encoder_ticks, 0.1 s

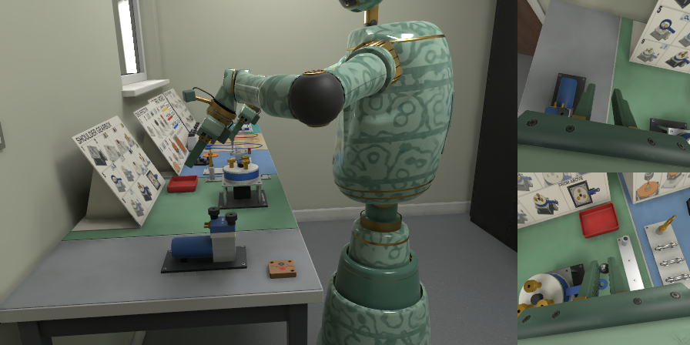R joints 73 42 -76 119 70 -94 -90, 515 -128 1005, 58 14 -80, 24 -97 0, 15. L joints 70 73 -68 128 79 -94 -82, 477 347 1037, 56 13 -82, 24 -97 1, 28. Torso joints 360. Base. Camera 115 1210 1268, 21 -94 -28, -98 -21 -3
2875,2520,1182,3406,2848,976,1029,15,2847,2882,1276,3506,2946,974,1115,28,360,0,0,2048

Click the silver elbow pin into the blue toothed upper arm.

2859,2519,1164,3458,2833,953,1069,0,2848,2882,1276,3506,2946,973,1115,28,360,0,0,2048
